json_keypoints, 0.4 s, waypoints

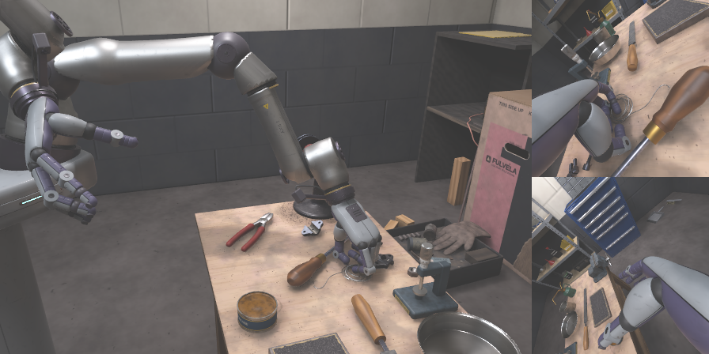R 427 83 312, 71 53 -45, 38 -84 -39, 106, tips 16 -12 136, 28 115 137, 6 116 138, -18 116 134. L 608 497 -9, 0 0 -100, -97 24 0, 3, tips 17 -33 113, 25 -69 113, 6 -37 98, -11 -30 88. Camera 970 -212 558, -59 70 -41, 76 64 -1
{"right": {"points": [341.3, 19.1, 366.5, 403.3, 135.7, 336.4, 450.8, 30.2, 287.6], "thumb": [16.4, -12.1, 135.7], "index": [28.4, 114.7, 137.3], "middle": [5.5, 115.8, 137.9], "ring": [-17.6, 115.8, 133.9]}, "left": {"points": [607.8, 497.6, 111.4, 596.6, 500.1, -8.6, 618.7, 494.6, -8.6], "thumb": [17.2, -33.2, 112.7], "index": [24.7, -68.6, 113.5], "middle": [5.5, -36.6, 98.2], "ring": [-10.8, -30.2, 88.3]}}

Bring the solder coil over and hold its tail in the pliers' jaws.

{"right": {"points": [341.3, 19.1, 366.4, 403.2, 135.7, 336.3, 450.8, 30.2, 287.5]}, "left": {"points": [607.9, 497.7, 112.8, 598.0, 499.9, -7.1, 617.4, 495.0, -7.2], "thumb": [17.2, -38.2, 112.7], "index": [24.5, -61.9, 114.2], "middle": [5.5, -36.7, 98.4], "ring": [-10.9, -30.2, 88.4]}}
